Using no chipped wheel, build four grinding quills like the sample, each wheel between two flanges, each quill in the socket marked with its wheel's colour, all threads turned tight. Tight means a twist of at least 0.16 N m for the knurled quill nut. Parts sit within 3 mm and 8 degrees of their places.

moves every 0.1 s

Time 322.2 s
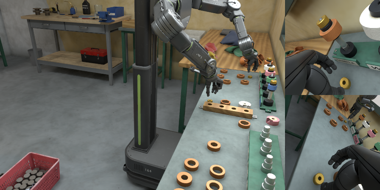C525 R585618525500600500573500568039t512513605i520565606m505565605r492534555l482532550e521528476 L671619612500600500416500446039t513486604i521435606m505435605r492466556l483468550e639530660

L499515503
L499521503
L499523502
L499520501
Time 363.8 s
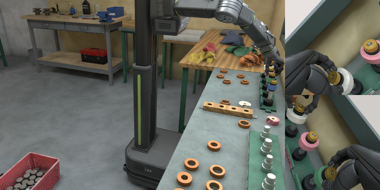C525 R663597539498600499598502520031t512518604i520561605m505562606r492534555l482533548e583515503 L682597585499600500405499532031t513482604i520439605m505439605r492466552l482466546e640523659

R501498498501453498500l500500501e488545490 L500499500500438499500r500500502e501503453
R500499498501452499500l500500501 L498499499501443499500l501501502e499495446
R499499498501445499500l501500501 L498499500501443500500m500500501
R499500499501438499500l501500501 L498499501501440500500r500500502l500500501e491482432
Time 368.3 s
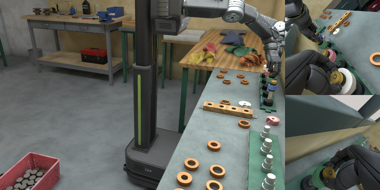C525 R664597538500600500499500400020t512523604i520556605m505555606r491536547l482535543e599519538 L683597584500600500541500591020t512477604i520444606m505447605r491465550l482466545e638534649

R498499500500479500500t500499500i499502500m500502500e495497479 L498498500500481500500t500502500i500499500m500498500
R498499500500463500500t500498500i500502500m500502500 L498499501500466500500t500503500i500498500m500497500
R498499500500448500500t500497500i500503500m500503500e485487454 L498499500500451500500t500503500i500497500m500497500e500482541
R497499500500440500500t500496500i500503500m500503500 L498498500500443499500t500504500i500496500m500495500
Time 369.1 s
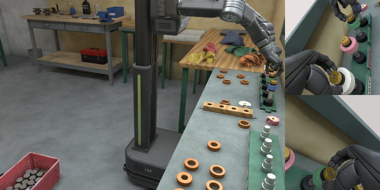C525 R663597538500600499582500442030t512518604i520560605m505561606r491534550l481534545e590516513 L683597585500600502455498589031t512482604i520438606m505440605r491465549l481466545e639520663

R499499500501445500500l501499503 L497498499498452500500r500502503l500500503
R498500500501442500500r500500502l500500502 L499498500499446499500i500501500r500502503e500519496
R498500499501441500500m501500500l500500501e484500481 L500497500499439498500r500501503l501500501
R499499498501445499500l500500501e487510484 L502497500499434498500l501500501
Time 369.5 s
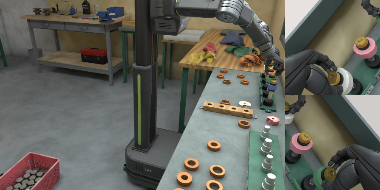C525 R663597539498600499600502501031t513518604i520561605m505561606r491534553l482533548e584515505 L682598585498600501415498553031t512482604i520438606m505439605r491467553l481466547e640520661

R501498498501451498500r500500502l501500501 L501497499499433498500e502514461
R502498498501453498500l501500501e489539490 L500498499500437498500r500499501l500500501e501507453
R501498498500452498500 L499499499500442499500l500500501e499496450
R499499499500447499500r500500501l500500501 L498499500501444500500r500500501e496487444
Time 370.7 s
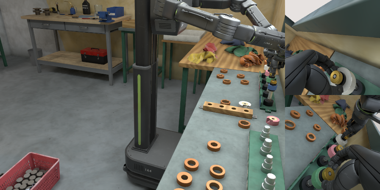C525 R664597538500600500535500594031t513518604i520561605m506561606r491534555l482533550e586535511 L682597584500600500429500429031t512482604i520439606m505439605r491466555l482466549e638518629

hold
R498499501
L500500501
hold
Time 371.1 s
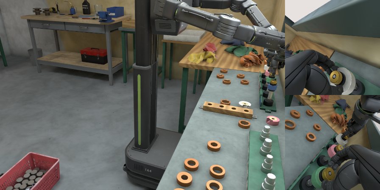C525 R664597538500600500535500594031t513518604i520561605m506561606r491534555l482533550e586535511 L682597584500600500429500429031t512482604i520439606m505439605r491466555l482466549e638518629

hold
hold
Rt500502500i500499500m500497500 Li500503500m500502500l501501501
Rt500505500i500495500m500494500 Lt500496501i500507500m500505500
R499499501500501500500
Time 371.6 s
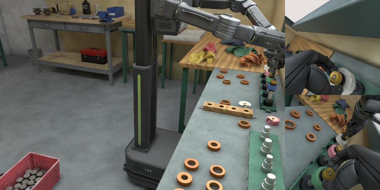C525 R664597538500600500535500594025t513520605i520558605m506557606r491534555l482533550e586535510 L683597584500600500429500429026t512481604i520443606m505442605r491467555l482467550e638518629

R499499501499504500500t500505500i500495500 L499499501500503500500t500496500m500505500
R499499501499515500500t500507498i500497499m499496498 L499499501500515500500t500497499i499504499m500502499
R498499500500529500500t502519494i499492498m499490496r500500498l501500498 L499499501500530500500t501490497i499507498m500504498r500499499l500500499
R498499501500543499500t503529488i498487496m499485493 L498499500500545500500r500500497l500500498
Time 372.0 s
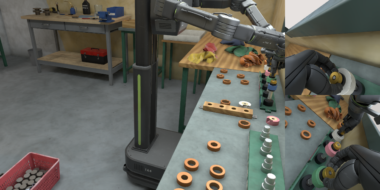C525 R664597538500600499552501585019t513524604i520555605m505555605r491534554l482533549e584534507 L683597584500600500417500444021t513478604i520445606m505445604r491466555l482467549e638517632

R498499501500552499500t503525490i498488496m500487494r500500497 L498499500499556500500t501489497i499507498m500504499
R498498502501555499500t503524491m500487494l501500498e494461485 L497498501499560500500t501487497i499509498m500505499l501500498e507500553
R497499502502553499500t502521492m500487495r500500498e502461495 L498498501499561500500t501485496i498510497m500506498r500500498l501500498
R497499503502553499500t502519494i499491497m499489496r500500498l500500498e503476500 L498498501499562500500t501483495m500507497r500500498e502505552
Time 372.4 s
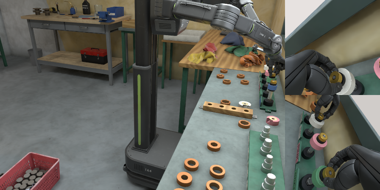C525 R664597538499600498590502543018t512524604i520555605m506555605r492534552l483533547e580524501 L683597584499600500400499504019t513477604i520445606m505445605r492467552l483467547e640514646

R497499503502556499500t502516495i499493498m499491497r500500498l500500498 L499498501499565500500t501484495i498511496r500500498l500500498e500505545
R499498502501561498500t503514496i499494499m499492498r500500498 L498498501499565500500i499510497r500500498l500500498e498506540
R500498500501564497500t503512497i499495499m500493498r500500498l500500498 L498498501499561499500t500486496m500505498r500500498e498505527
R501498500500564497500t503510498i499495499r500501498 L499498501499555499500t500487496i499509497r500499498l500499498
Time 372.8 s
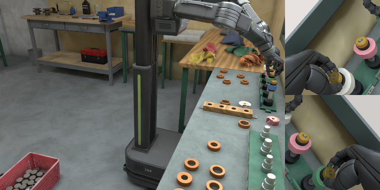C525 R663597538499600500598501481019t512523604i520555605m505555605r492534550l482533545e582522502 L682597585498600502426498567019t513477604i520446605m505446604r492467550l482467545e640516659

R500499500500564498500t503509498i499496499m500494498r500501498l500501498 L501498501498550499500i499508498m500504499r500499498e499513510
R500499500500563499500e527509539 L502498500498547499500t501488497e498532511
R498499501500563500500t502509498m500495498r500501499e532497548 L502498500498551499500r500499499l500499499e495551509
R498499501499563500500t502508498i500497499r500501499l500501499e533486557 L501498502498557500500t501489497m500504499
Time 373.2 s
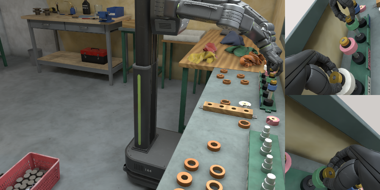C525 R664597538500600501565501424019t512523604i519555605m505555605r492535548l482534543e589525512 L683597584500600502470498595019t512477604i521446606m505445605r492466548l482465543e639522663

R498499501499564501500e534486567 L499498502498564500500t501490498i498507498
R498499500499565501500t502509498i500496499r500501499e531485578 L498499501498567501500t500491498m500503499r500499499
R499498501499551500500t502512497i499495499m500494498e523491568 L496499499497554500500t500492498i498506498
R499497502499532499500t502514496i499494498m500493497 L496499499497534500500t500492498i499506498m500502500
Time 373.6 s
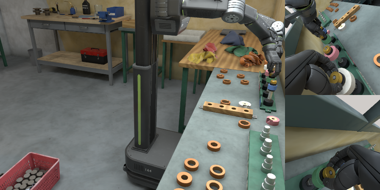C525 R663597538500600500508500400019t512523604i520555605m505554605r492536547l482535543e598519533 L683597585500600501533500594020t513478604i520445606m505446604r492465547l482465543e639534653

Rm500493498 Lr499499500
R498497501t503513496 L497498500t500495499i500505499m500501500
R498497500500502500500t503510497i499495499m500494498 Lt499494499
Ll500500501
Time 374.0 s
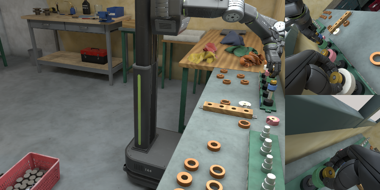C525 R664597538500600499500499400019t513524604i520555605m505555605r492536547l482535543e600519538 L683597585500600499541501591021t512478605i521445606m505445605r491464547l482465543e638535649

Lr500500501
Rt501510498
Lt500495499
Rt501509498 Lt500496499m501501500r500501501l501501501
R498497500m500495498 L497497500i499504499
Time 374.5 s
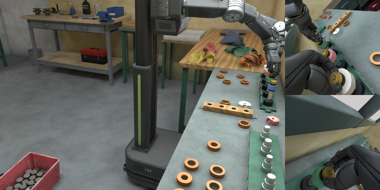C525 R664597538500600500499500400019t513523604i520555605m505555605r492536547l482535543e600519538 L683597585500600500541500591021t512478605i521445606m505445605r491464548l482465544e638535649

Rt502508498i499496499 Lr500501501
Rt502507498m500496498 Lm500501499r500500501l500500501
L497498500t501496499r500500501
hold
Rt501508498 Lt501494499
Rt501509498i499495499m500495499 Lt501492498i499505498m500503499
Rt501505499i499497499m500497499 Lt500495499i499503499m500502500
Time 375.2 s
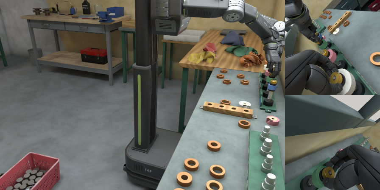C525 R664597538500600500499500400019t513523604i520556605m505555606r492536547l482535543e600519538 L683597584500600500541500591021t512478604i520445605m505445605r491465550l482466545e638535650

R498498500500499500500t500501500i500499500m500499500 L498498500500499500500t500499500i500501500m500501500
R497498500500493500500t500499500i500501500m500501500e498500493 L498498500500493500500t500501500i500499500m500499500
R497498499500479500500t500498500i500502500m500502500e495498477 L498498500500480500500t500502500i500498500m500498500
R498498499500463500500t500498500i500502500m500502500 L498498500501466500500t500503500i500498500m500497500e501489531
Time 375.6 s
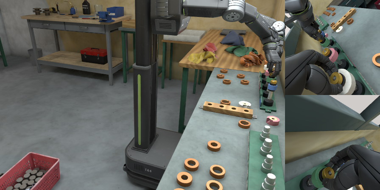C525 R663597538500600499511499401023t513521605i520557605m505557606r492536547l482535543e599518536 L683597585500600500530500595024t512480605i520444606m505443605r491465550l482466545e638534652

R498499499500448500500t500497500i500503500m500503500 L498498501501451500500t500503500i500497500m500497500
R498499501501440500500t500496500i500503500m500504500e478496445 L497498500500444500500t500503500i500496500m500496500
R497499501501439500500t500497500i500503500r500499502l500499502e473508441 L496498499499445500500m500498500e502463521
R498499501501442500500r500499503l500499503 L496498498498449500500i500498500
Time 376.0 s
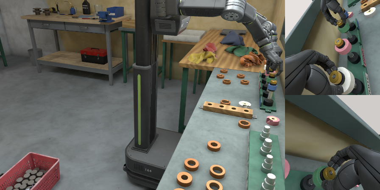C525 R663597539499600500567500426030t513518605i520561605m505560606r492535548l481534544e594515520 L683597585500600502474498596031t512483605i520440606m505439605r491465550l482466545e639527663

R498498499500444499500m500501499r500497504l501498504 L496498498498452500500i500498500r500500501l500500501
R498499499500445499500r500499505l501499504 L496499499498452501500r500500502l501501502
R498499499500445499500l500500503 L497498500498451500500m500499500r500500503l501501503
R498500500501443500500r500500503l500500503e481500476 L498498500498445500500e499523500
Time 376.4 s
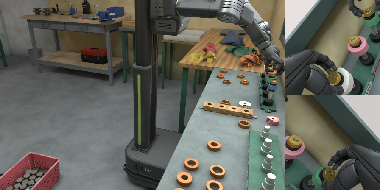C525 R663597538500600499597500477031t513517605i520561605m505561605r492534553l482533548e586515508 L682597585498600502429498571032t512483605i520438606m505439605r491465552l482467548e640516661

R498500500501441500500e487499484 L501497499499439498500l500501502
R499499499501445499500r500500502e488509485 L502497499499434498500r500500501l500500501
R501497498501450498500 L502497500500433498500l500500501e502513461
R501498498500453498500e489540490 L500498499500437499500i500501500r500500501e501502454
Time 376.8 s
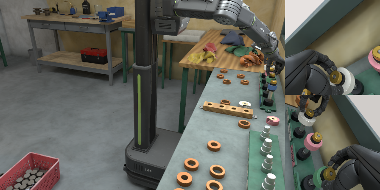C525 R663597538499600499594502535031t513517605i520561605m505561605r492534555l482533550e582517502 L682597585499600500400499510033t512483605i520438606m505438605r491465554l482467549e640523657

R500499498500452499500 L498499499500442499500e499490447
R499499498500448499500 L498499500501444499500e496484441
R499499499501440500500 L498500501501442500500r500501501
R498500501502441499500 L499499501501445500500e489488438
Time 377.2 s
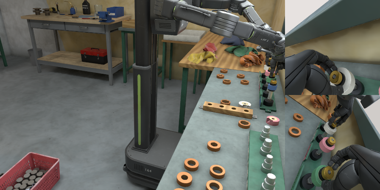C525 R664597537499600497560503580031t513517605i520561605m505561605r492534555l482533550e581530503 L682597584500600499413499450032t512483605i520439606m505438605r491466555l482467549e640520640

R498499503503457499500 L499498500501461500500
L499497500501478500500l500500501
hold
hold
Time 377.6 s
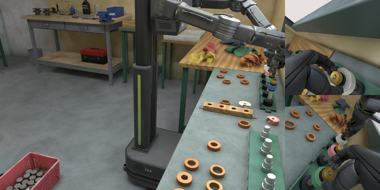C525 R664597538500600500535500594031t513517605i520561605m505561605r492534555l482533550e586535510 L682597584500600500429500429032t512483605i520439606m505438605r491466555l482467550e638517630

hold
hold
hold
hold
R499500501 L499500501
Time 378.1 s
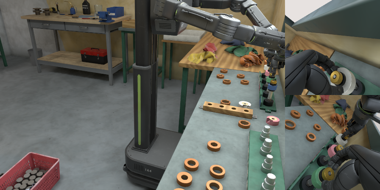C525 R664597538500600500535500594031t513517605i520561605m505561605r492534555l482533550e586535511 L682597584500600500430500429032t512483605i520439606m505438605r491466555l482467550e638517629

L500501501
hold
hold
hold
